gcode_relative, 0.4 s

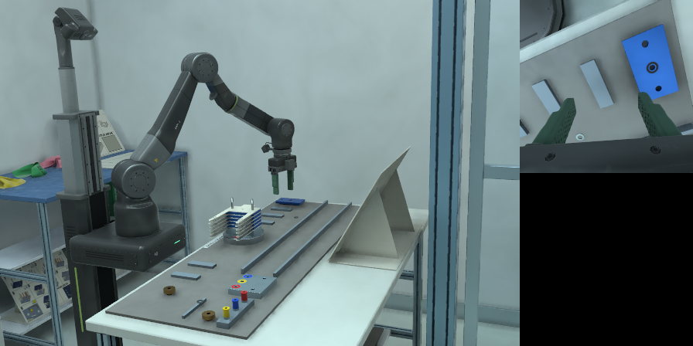R 419 413 86, 0 -1 -100, 31 95 -1, 72. Base. Camera 1189 -1470 585, -41 89 -21, 91 41 -4

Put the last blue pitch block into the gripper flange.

G91 G1 X-0.7 Y59.2 Z-11.9 A-0.1 B0.0 C13.9 S72.1
